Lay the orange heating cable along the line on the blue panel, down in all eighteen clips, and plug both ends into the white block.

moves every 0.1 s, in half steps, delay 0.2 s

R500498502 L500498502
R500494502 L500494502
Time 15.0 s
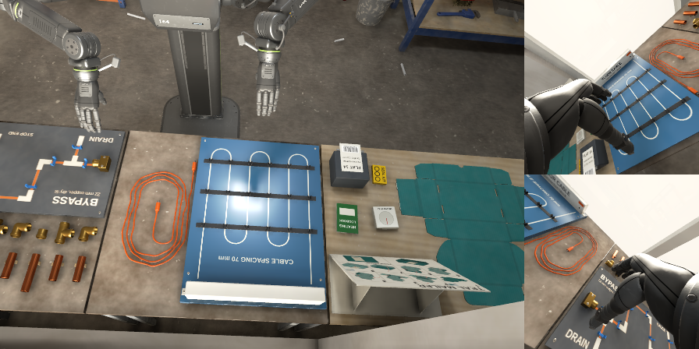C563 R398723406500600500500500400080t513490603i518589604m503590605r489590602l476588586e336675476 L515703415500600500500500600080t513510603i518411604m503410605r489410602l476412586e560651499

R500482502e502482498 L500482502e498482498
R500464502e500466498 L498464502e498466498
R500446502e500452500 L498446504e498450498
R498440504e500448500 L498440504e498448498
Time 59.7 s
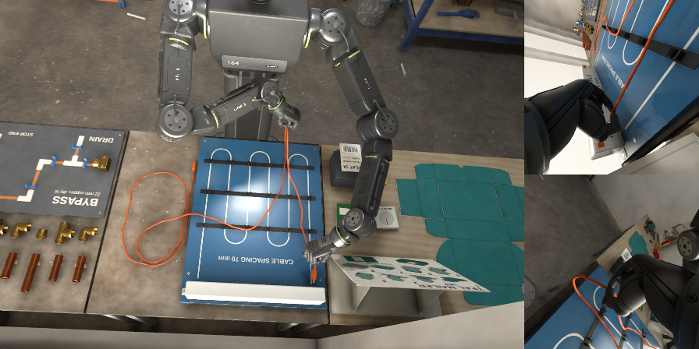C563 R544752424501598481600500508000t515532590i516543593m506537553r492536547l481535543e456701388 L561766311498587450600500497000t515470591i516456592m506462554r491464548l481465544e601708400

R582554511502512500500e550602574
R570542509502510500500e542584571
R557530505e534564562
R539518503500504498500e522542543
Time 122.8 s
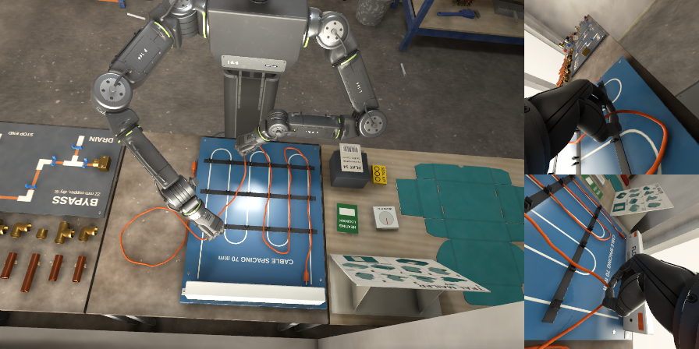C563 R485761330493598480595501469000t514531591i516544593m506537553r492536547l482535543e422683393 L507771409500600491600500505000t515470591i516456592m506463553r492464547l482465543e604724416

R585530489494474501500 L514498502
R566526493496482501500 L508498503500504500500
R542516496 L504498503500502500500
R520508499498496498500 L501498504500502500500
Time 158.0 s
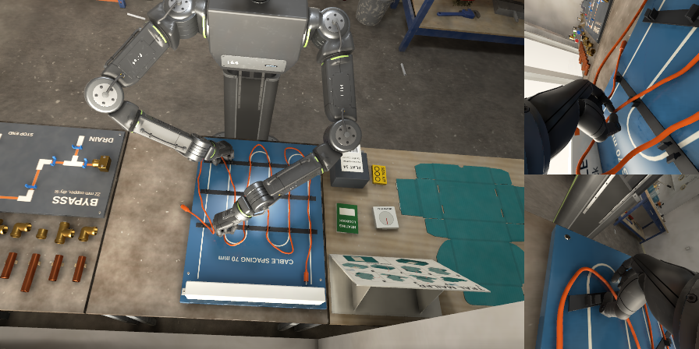C563 R487779405512599489565500576011t514523590i515555591m505537562r492534555l482533550e410692402 L492771333499591457600500497000t515469591i516455592m505463554r491465548l482466544e574707389

Rt500502501
Rt500502501i500495500
Rt500503501i500495500
hold
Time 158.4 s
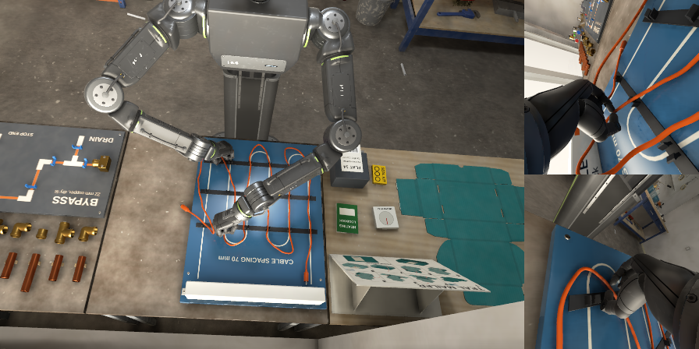C563 R487779405512599489565500576005t514526590i515549591m505537562r492534555l482533550e410692402 L492771333499590457600500497000t515469591i516455592m505463554r491465548l482466544e574707389

Rt501503501i501495500
Rt501503501i501496500
Rt501503501i501496499
Rt500504501i500495499
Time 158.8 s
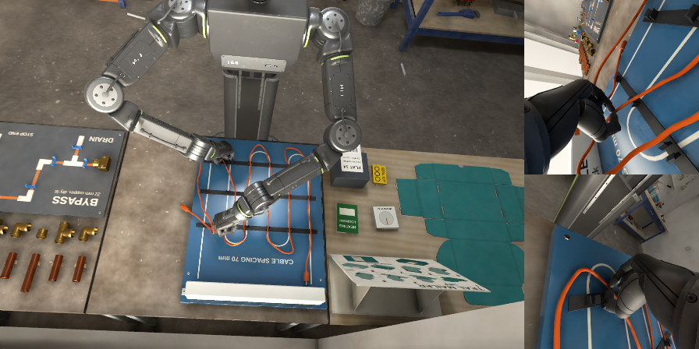C563 R487779405512599489565500576000t514528590i516545592m505537562r492534555l482533550e410692402 L492771333499590457600500497000t515469591i516455592m505463554r491465548l482466544e574707389

hold
Rt501505500
Rt501503499i501496497
Rt502507497i502493495m500500498r500500498l500501498
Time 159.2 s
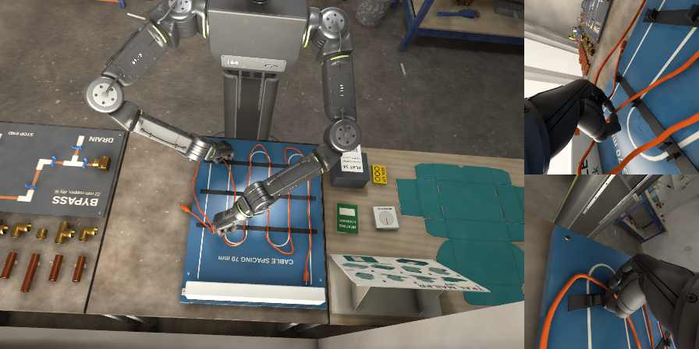C563 R487779405512599489565500576000t514529591i516542592m505537562r492534555l482533550e410692402 L492771333499590457600500497000t515469591i516455592m505463554r491465548l482466544e574707389

Rt502510495i502491493m500500497l501500498
Rr500500497
Rm500500497l501500498
Rm500500497r500500498
Rr500500498l500500498
Rm500500497r500500498l500500498
Rr499500498
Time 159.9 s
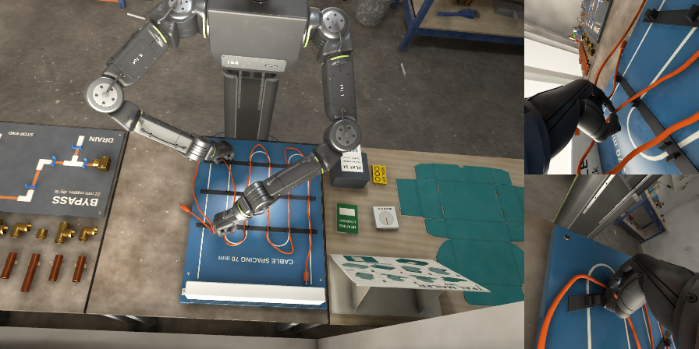C563 R487779405512599489565500576000t514529590i516542592m506537557r492534551l483533546e410692402 L492771333499590457600500497000t515469591i516455592m505463554r491465548l482466544e574707389

R500500502m500500498r499500498l500500498
R500484502m500500498r500500498l500501498
R500464502500502500500r500501498e492476499
R504442503500514500500m500501498e484460502 L501490504
R507434505500526500500t501508496i501492494l500501499e477458509 L501484504
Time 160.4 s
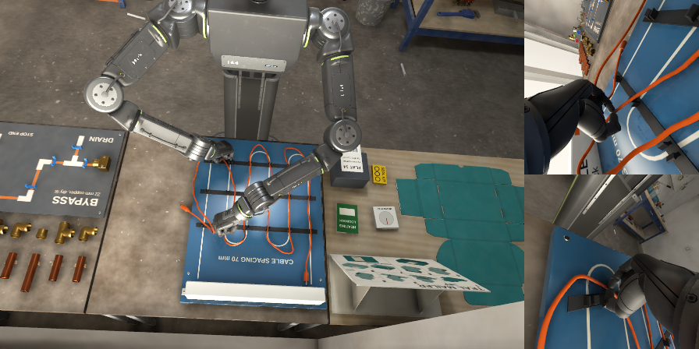C563 R487778405512599489565500576000t514529590i516542592m506537554r492534549l482534544e410692402 L492771333499591458600500497000t515469591i516455592m505463554r491465548l482466544e574707389

R511446505500540500500t501505498i501494496r500501499e469478522 L501484504
R512464502500552500500i501495497l500501500e469494526
R514480502500558500500m500500501r500501500
R515490504500560498500l500500501
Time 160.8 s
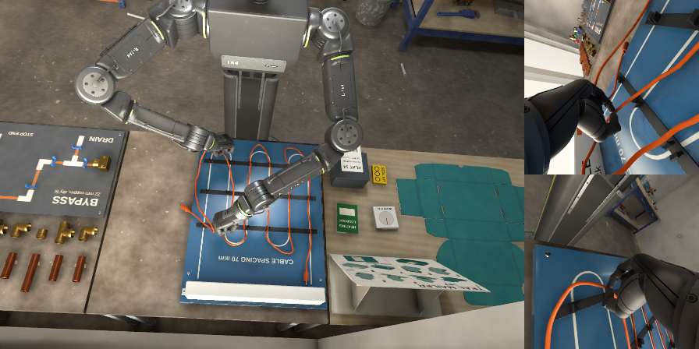C563 R488768405510599487577501563000t514529590i517542592m506538553r492535547l482535543e406685404 L492769333499590457600500497000t515469591i516455592m505463554r491465548l482466544e575707388

R519496504500560498500m500499502r500500501 L502498502
R519500504500560498500
R521502503500556500500i499494496
R521504503498552500500t501506497i499494495m500500499
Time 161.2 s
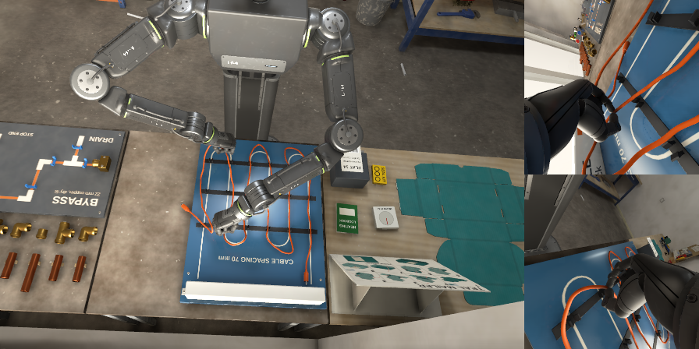C563 R491766405505599484595500532000t515529590i519542592m506537554r492535548l482535544e402688409 L492769333499591457600500497000t515469591i516455592m505463554r491465548l482466544e575707388

R521512505498544498500t501507497i500493495r500501499l500500499
R517518508498534498500t501508496i501492494m500501498
R511516509t502509496
Ri502491493
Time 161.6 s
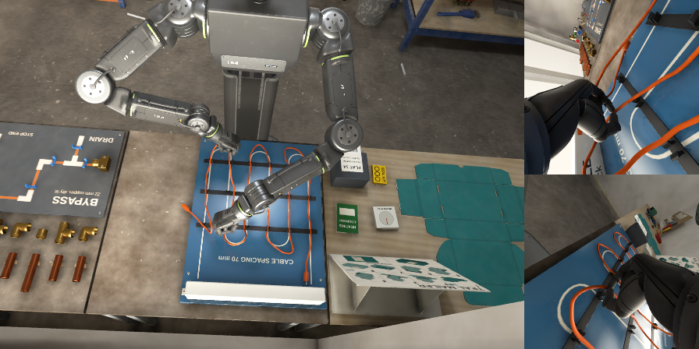C563 R494767406500599483600500503000t514529590i516542592m506537554r492536548l482535543e400700415 L492769333499591457600500497000t515469591i516455592m505463554r491465548l482466544e575707388

R503502504500502500500t502507497i502493495
R502500502t501504499i501495497
Rm500500501l501500501
R503500504r500500501
R502506518m500499502 L500504502
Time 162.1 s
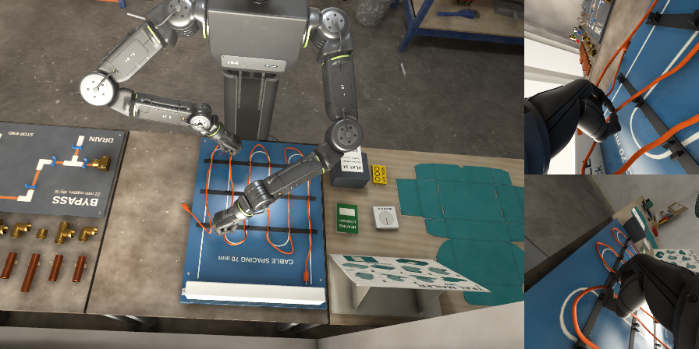C563 R495769406500599483600500497000t514529590i516542592m506538553r492536547l481535543e401704418 L492769333499591457600500497000t515469591i516455592m505463554r491465548l482466544e575707388

R504514530i501495496 L498512502
R504524532 L498524502
R505532524 L499530504
R504534514t501505498i501494496 L502532502
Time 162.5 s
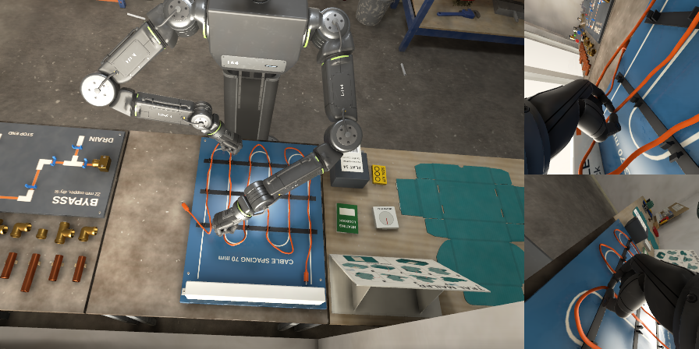C563 R495771409500599483600500497000t514529590i516542592m506537554r492536548l482535544e401706419 L492770333499591458600500497000t515469591i516455592m505463554r491465548l482466544e574707388

R503532508t502506498i501494496m500501499 L504530499t501493497i501505497
R503528506t503507497i502493495r499500499 L502528498i501506497m500499499r500499499l500499500
R505524505t503508496i502492494l500500499 L500524498t501492496l500499499
R511516505t503509496i501491494m500500499 L496516501t501491496i501507496
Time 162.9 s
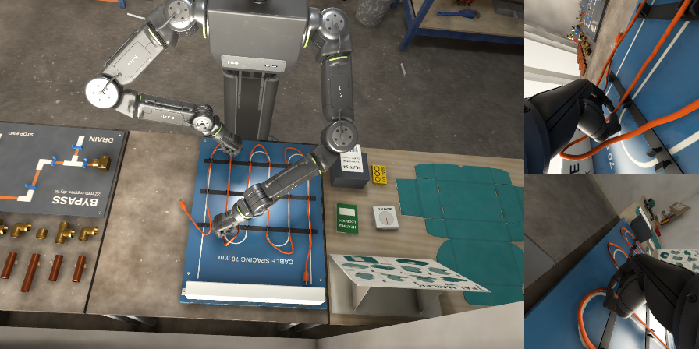C563 R496777411500599483600500497000t513530591i517542592m506537554r492536548l482535544e402709420 L492776334499591458600500497000t515469591i516455592m505463554r491465548l482466544e573710389

R517510504t503510495i502491493r500500499 L492508501t501490495i501508495m500500499
R522504501 L488506504r500500499
R522504501 L488506504
R516502502 L490504501
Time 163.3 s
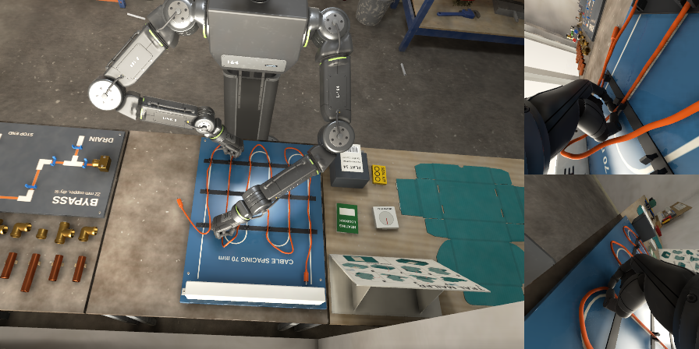C563 R497779411500598483600500497000t513530590i516541592m506538553r491536547l482535543e404711420 L491778334499591458600500497000t515469590i517456591m505462553r491464548l482465543e571711390

R510502503
hold
hold
hold
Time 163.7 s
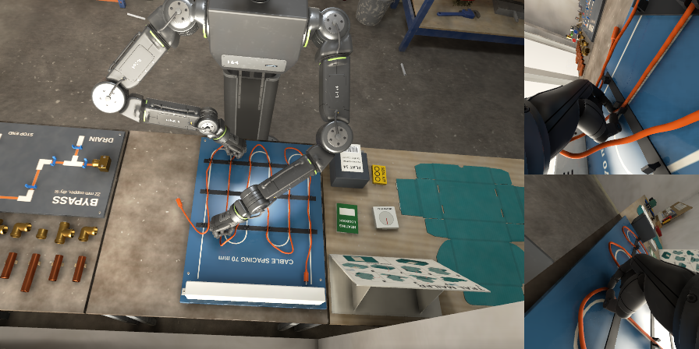C563 R499779410500598483600500497000t512529590i517541591m506538553r491536547l482535543e406713419 L489779334499591458600500497000t515470590i516456591m505462553r491464547l482465543e569712390

Rt503506497i501498497m500500502r500500501l500500501 Lt500493497i500502498m500500502r500500501l500500501
Rt502499499i499508499m500499506r500499503l501499505 Lt500502500i499493501m500500504r500501503l501502504
Rt502493500i498516500m500500507r500498507l500499504 Lt499508501i498487501m500502507r500502507
Rt503492501i498517502l501498506 Lt499509502i498486502m500501507l501502506
